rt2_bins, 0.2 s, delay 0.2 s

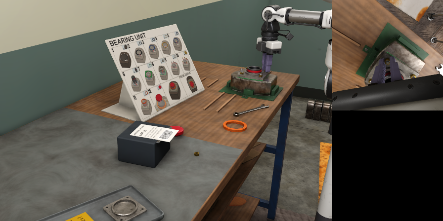R 768 -207 942, 0 0 -100, -99 15 0, 13. Base. Camera -357 868 1360, 82 -43 -38, -47 -88 0

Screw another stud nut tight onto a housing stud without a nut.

0 128 128 128 127 128 103 219 128 128 128
